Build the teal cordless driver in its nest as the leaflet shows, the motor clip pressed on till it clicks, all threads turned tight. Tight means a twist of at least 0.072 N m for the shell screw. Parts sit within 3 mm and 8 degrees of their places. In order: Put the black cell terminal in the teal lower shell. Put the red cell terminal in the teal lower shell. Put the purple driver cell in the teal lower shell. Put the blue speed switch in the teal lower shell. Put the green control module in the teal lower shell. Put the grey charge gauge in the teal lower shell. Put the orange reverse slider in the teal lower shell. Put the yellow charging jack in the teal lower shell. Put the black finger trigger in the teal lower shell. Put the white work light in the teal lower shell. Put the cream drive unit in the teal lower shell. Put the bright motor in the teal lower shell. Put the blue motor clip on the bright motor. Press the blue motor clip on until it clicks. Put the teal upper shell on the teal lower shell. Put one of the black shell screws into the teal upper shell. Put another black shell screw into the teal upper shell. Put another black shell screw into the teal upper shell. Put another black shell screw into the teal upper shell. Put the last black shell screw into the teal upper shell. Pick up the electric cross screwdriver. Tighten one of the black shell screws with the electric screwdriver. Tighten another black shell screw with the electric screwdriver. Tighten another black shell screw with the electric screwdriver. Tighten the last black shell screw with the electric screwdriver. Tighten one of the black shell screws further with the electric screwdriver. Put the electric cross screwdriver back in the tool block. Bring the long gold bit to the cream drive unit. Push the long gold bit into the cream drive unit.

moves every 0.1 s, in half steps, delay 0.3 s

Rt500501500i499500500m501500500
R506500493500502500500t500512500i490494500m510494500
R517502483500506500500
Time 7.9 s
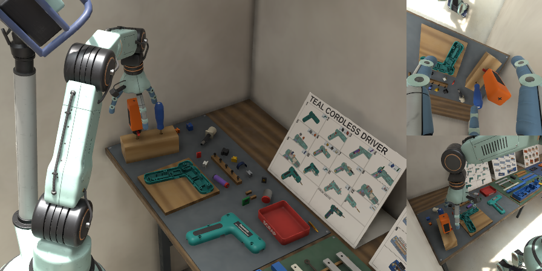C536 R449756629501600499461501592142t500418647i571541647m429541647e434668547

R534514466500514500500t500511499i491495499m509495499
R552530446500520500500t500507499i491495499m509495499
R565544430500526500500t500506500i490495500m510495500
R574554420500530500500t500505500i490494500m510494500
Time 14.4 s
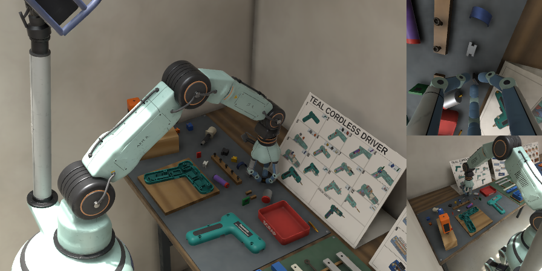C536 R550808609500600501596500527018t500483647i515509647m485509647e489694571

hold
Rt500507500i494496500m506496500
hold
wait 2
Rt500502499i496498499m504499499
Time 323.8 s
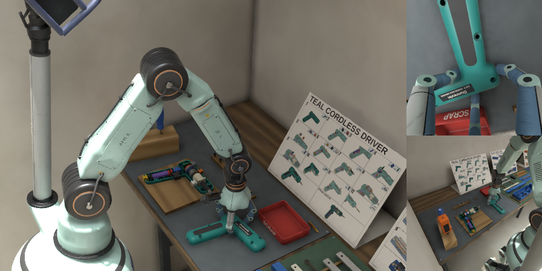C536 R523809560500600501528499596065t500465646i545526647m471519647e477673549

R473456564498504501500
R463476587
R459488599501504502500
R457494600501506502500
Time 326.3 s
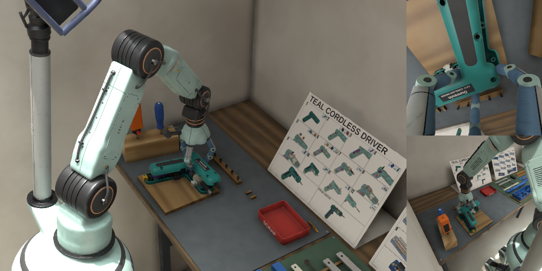C536 R493797619499600499538501593065t500465646i545527647m471520647e459671569

R496512501
R500506500
hold
hold
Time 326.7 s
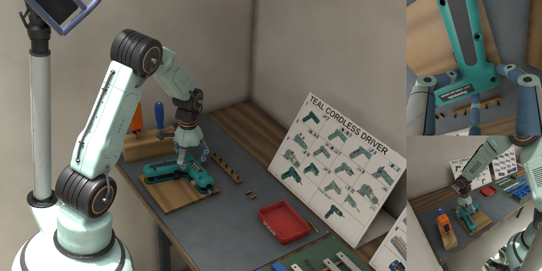C536 R489800620500600499539501592065t500466646i545527647m471520647e459672571

hold
R500502500500502500500
R500504500
R500506500
R500506500
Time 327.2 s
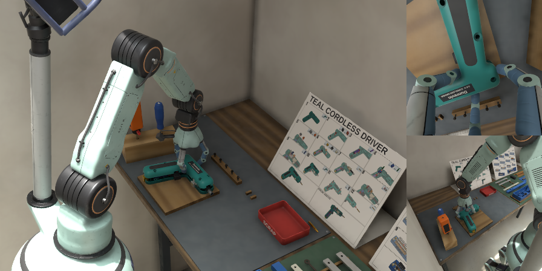C536 R489801620499600499538501592065t500465646i545527647m471520647e459672572

R500508500
R500508500
R500508500
R500506500
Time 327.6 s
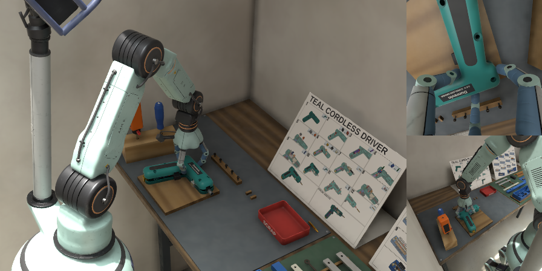C536 R489802620499600499539501592065t500465646i545527647m471520647e460673572

R500504500
R500500500t500501501i494496499m502495499
Ri490493498m502492498
Rt500502501i487491498m504489497
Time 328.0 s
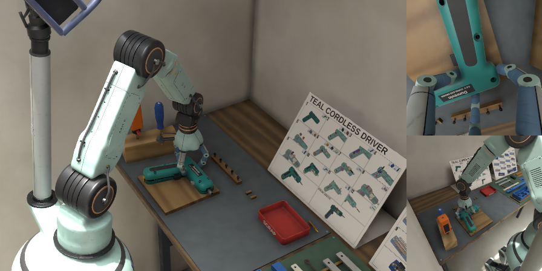C536 R489804620499600499539501592065t500466646i545527647m471520647e460673573

Rt500506500i484489498m507487496
Rt500510498i483489497m510487495
Rt500515496m512488495
hold
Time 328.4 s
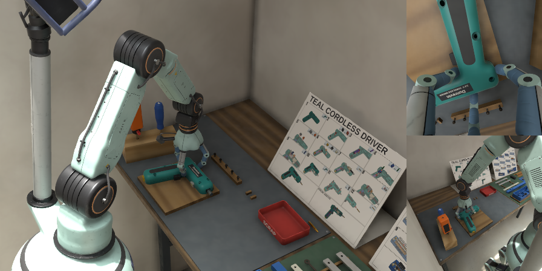C536 R489804621499600499539501592067t500462648i544525646m469517647e460673573

Rt500490500i504502500m496502500
R499500498t500483499i507504500m493504500
Rt500478499i510505500m490504500
Rt500489499i507503500
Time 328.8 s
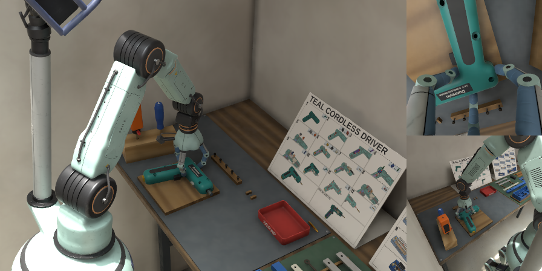C536 R489804621499600499539501592066t500462648i543524646m469516647e460673573

Rt500505500i499500500m500501500
Rt500512500i496499500m504500500
Rt500511500i495499500m505500500
Rt500507499
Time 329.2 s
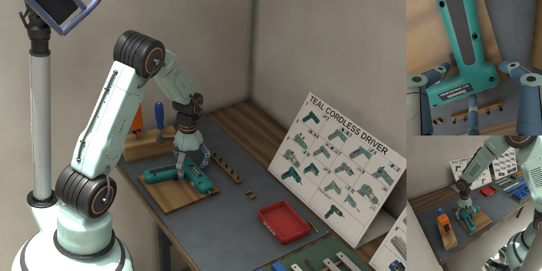C536 R489804620499600499539501592091t500443647i552528647m460520647e460673573

hold
hold
hold
R500494500
R500486500
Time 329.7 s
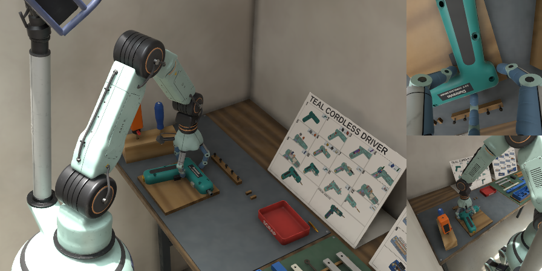C536 R489804620499600499539501592076t500456646i547527646m465520647e460673573

R500476500
R500472500
R500478500
R500486500
hold
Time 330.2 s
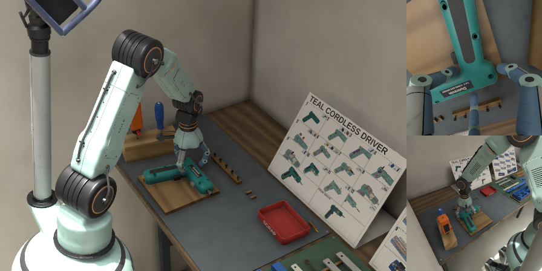C536 R489801620499600499539501592076t500457646i547527646m465520647e459672572

R500498500
hold
hold
Rt500511500i492495500m509495500
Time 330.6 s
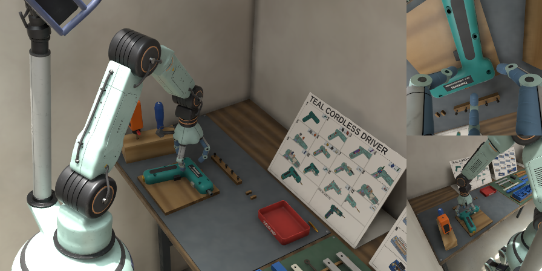C536 R489797620499600499539501592076t500457646i547527646m465520647e458671570

Rt500513502i488493501m508496502
Rt500513502i491495502m508496502
Rt500514501i491495503m509495501
Rt500516499i491495502m511494500
Ri489494500m511493498
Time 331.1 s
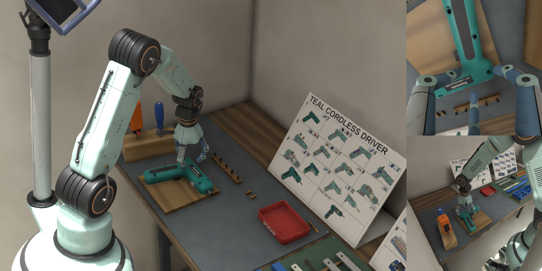C536 R489797620499600499539501592059t500467648i539523647m471517648e458671570

Ri488493499m509495498
Ri488493498
Ri488493498
Ri489494498
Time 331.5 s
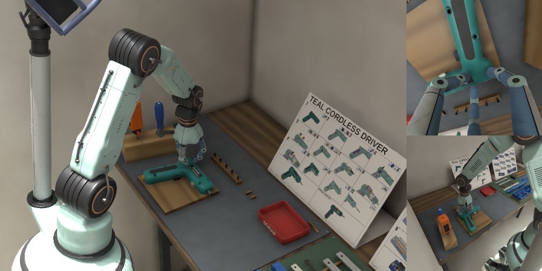C536 R489797620499600499539501592031t500483647i529517649m483510648e458671570

Ri493496499
hold
R501498502t500501499i499499499
R507492506t500501500i499499500m501499500
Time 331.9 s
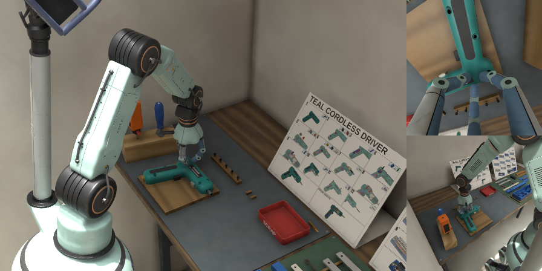C536 R489797620499600499539501592017t500484647i516509647m486508647e458671570

R516486513
R535488530
R556496547502500499500
R572504560
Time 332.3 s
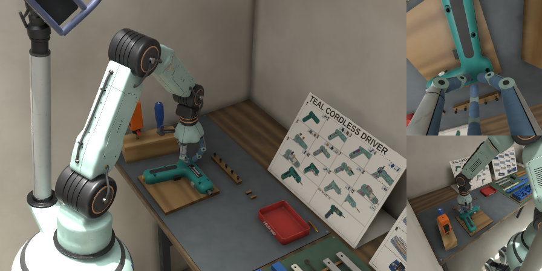C536 R490796621499600499539501592015t500485647i513508647m487508647e458671570

R579510566
R570512559
R556514545
R537514529
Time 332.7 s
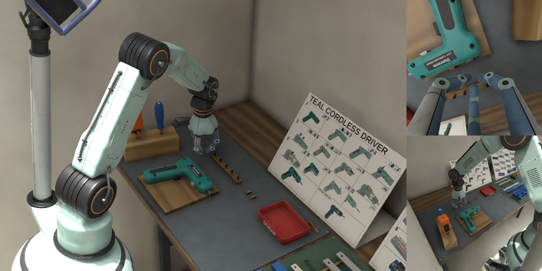C536 R503796632499600500539501592014t500485647i513507647m487507647e463676575

R519514516
R507508508
hold
hold
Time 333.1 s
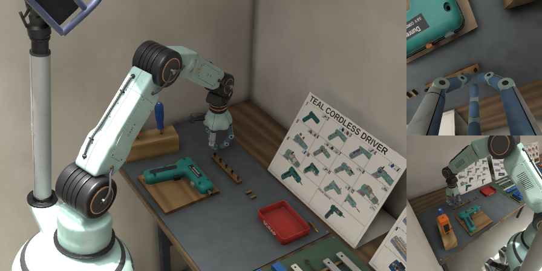C536 R513799641499600500539501592014t500485647i513507647m487507647e470686583

R497502499
R494508500
R489516498
R486522497
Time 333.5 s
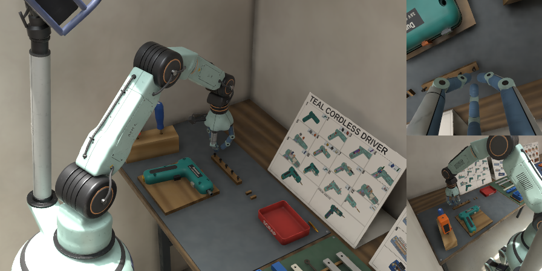C536 R514800641500600500539500592014t500485647i513507647m487507647e471687584

R489522498
R493522498
R497518499
R500512500
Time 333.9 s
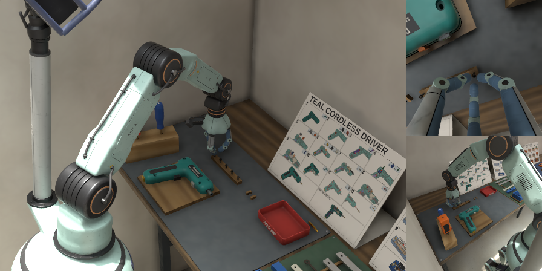C536 R511803641500600500539500592014t500485647i513507647m487507647e471687584

hold
hold
hold
Rt500505500i495498500m504498500
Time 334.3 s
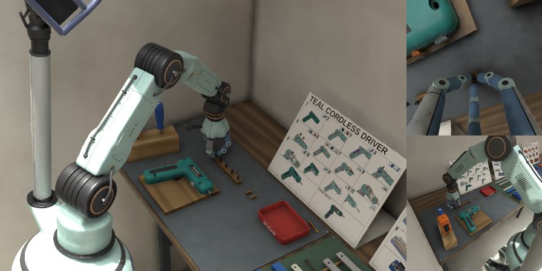C536 R511807641500600500539500592014t500485647i513507647m487507647e471689585

hold
Ri496498500
hold
Rt500502499i497498499m504498499
Rt500503498i496497498m505497499
Rt500504498i495496497m506497499
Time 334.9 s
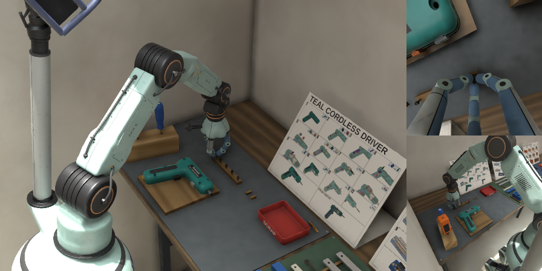C536 R511806641500600500539500592007t500489647i510506647m490506647e471689585

Rt500504497i495495496m506496498
Rt500505497i494495496m507496496
Rm505497497
hold
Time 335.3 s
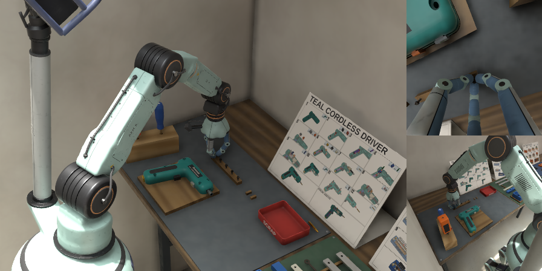C536 R511806641500600500539500592005t500490647i509505647m491506648e471689585

hold
R500496500
R500490500
R500484500
